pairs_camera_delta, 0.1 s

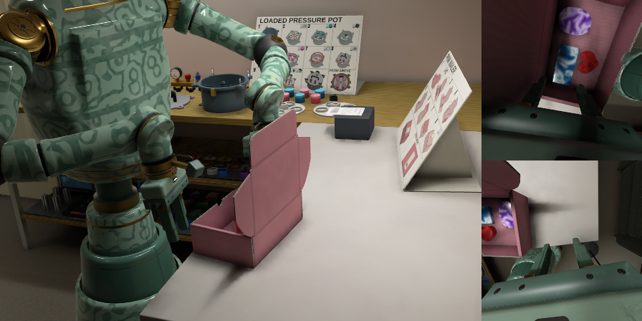R -125 136 1184, 21 92 34, -29 39 -87, 42. L 71 61 1405, 9 97 22, -84 -4 54, 59. Base. Camera 1480, -8 -92 -38

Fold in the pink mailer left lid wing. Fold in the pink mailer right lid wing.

R: position x=+13 y=-7 z=-7 rotation rx=-0.4 ry=-8.6 rz=-4.0 | L: position x=+8 y=-45 z=+13 rotation rx=+0.2 ry=-0.6 rz=+1.3 grip=-19 | base forward=+0 left=+0 turn_left=+0.0
